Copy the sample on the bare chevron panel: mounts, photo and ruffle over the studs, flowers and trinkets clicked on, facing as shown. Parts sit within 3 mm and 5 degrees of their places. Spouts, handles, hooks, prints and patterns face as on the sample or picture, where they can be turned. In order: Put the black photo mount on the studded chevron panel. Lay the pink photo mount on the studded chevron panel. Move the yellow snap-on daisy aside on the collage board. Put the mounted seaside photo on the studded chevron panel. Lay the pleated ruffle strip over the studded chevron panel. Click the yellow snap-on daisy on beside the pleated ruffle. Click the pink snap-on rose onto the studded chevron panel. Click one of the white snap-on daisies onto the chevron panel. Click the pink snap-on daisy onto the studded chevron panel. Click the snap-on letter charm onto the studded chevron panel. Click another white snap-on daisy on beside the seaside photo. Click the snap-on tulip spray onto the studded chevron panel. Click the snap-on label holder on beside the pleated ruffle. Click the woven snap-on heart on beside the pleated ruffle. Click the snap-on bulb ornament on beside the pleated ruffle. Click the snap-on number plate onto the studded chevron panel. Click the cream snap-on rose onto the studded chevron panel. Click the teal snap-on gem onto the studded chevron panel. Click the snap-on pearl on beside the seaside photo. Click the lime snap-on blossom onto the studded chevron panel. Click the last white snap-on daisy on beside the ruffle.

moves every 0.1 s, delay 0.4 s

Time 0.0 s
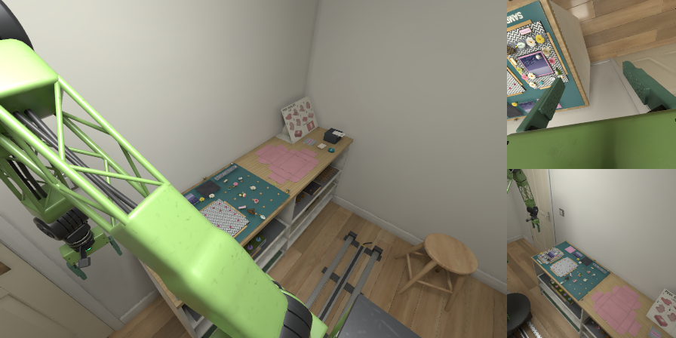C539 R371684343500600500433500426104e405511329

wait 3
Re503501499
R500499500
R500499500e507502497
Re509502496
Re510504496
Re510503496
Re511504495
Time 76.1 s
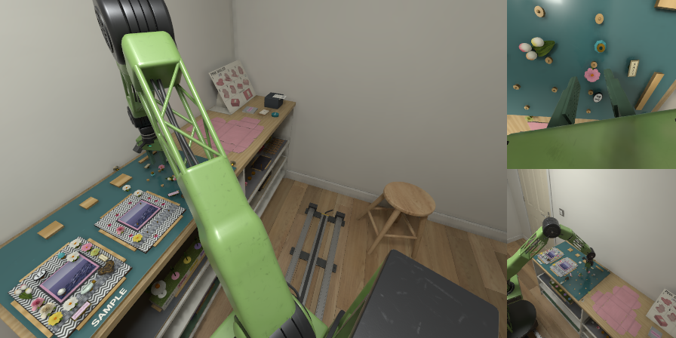C539 R392658449500600500400500509042e441515381

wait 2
R500506500
R500511500
R500515500
R500514500
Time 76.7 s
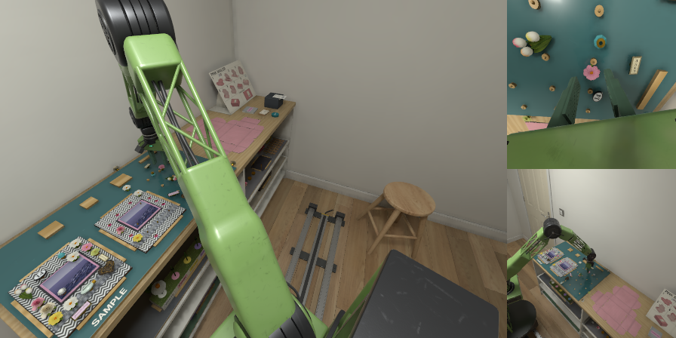C539 R392659451500600500400500509042e441516382

R500511500
R500507500
R500503500
hold
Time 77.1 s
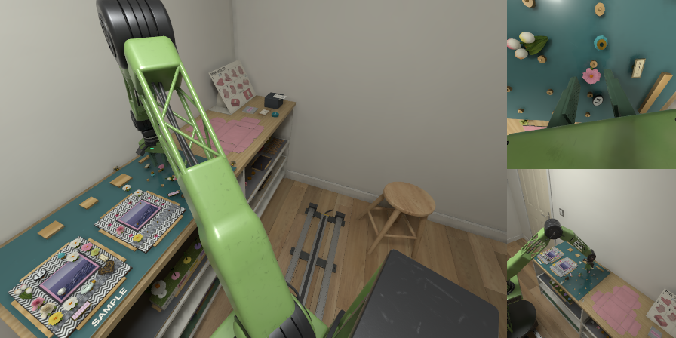C539 R392663451500600500400500509042e440518384

R500500500500500500482
hold
hold
hold
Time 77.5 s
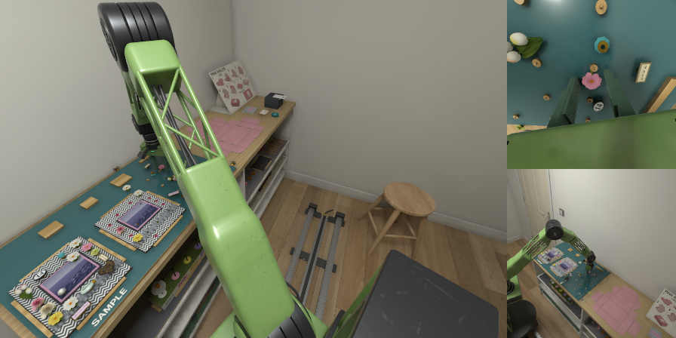C539 R392666451500600500400500509042e439520385

hold
hold
R500495500
R500489499500499500500
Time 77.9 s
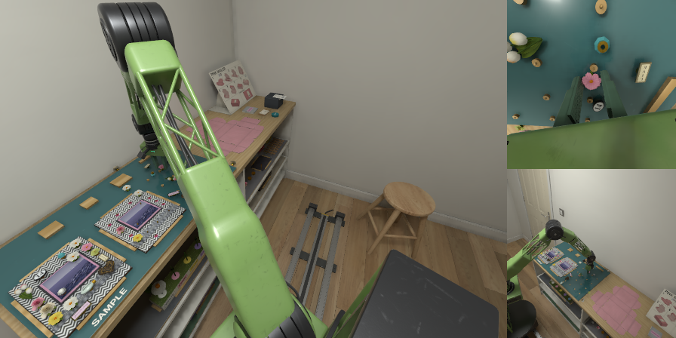C539 R392666451500600500400500509030e439520385

R501479495500494500500
R501473489500488500500
R501477480500477500500
R501488472500467500500
R501497467500460499500
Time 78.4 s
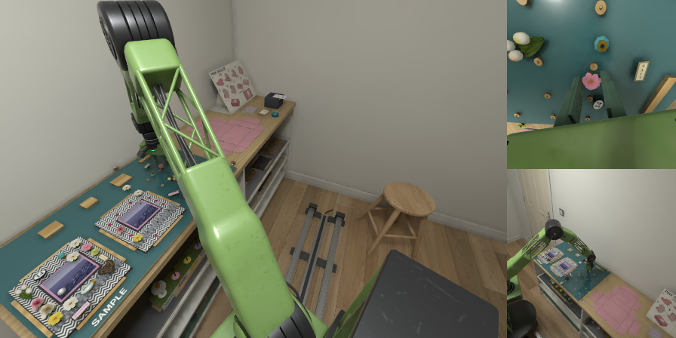C539 R392664450500600500400500509030e440518384

R502499464499457499500
R502500463499456500500
R503500462499455500500
R502500461500455500500
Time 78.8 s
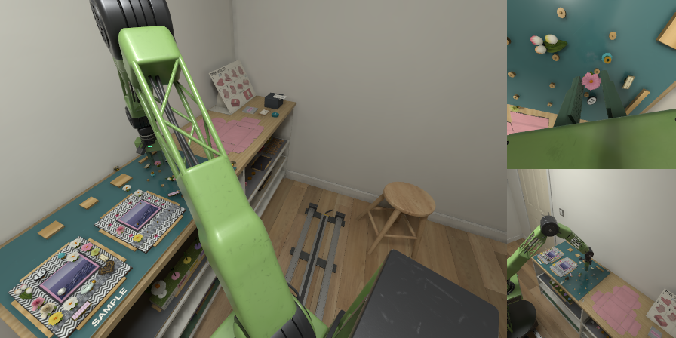C539 R393655443500600501403500477030e443511376

R502500461500454500500
R502500462500454500500
R502500462500456500500
R502503466499461499500
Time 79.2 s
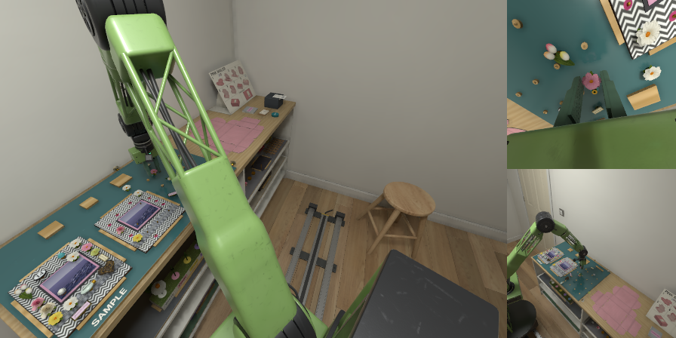C539 R394655427500600500437500423030e442505368

R501507472499467499500
R501509483499478500500
R501508491500489500500
R500505497500496500500
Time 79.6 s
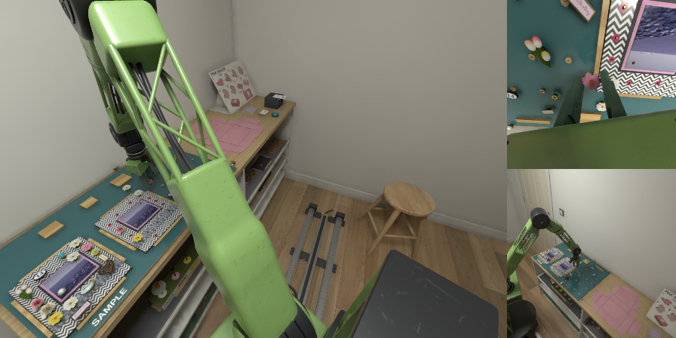C539 R395655411500600501499501400030e442500359

R500503499500498500500
hold
R500500500
hold
